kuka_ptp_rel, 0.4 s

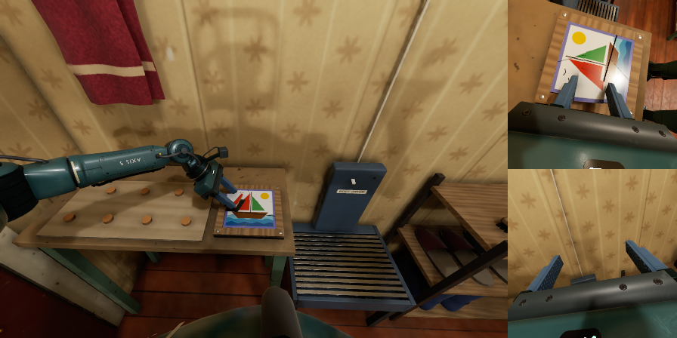R joints 15 62 53 139 -117 87 21, 360 -427 1265, 99 -12 -7, -12 -99 9, 110. L joints 75 44 -91 87 -70 53 -54, 510 116 838, 4 -60 -80, -100 -7 1, 50. Torso joints 354. Base. Head 6 40. Camera 114 8 1291, 76 8 -64, 10 -100 0

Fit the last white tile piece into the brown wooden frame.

L: PTP_REL {A1 -1.17, A2 -1.96, A3 0.50, A4 -3.12, A5 1.23, A6 1.61, A7 -5.08}
L: GRIP(43.7)
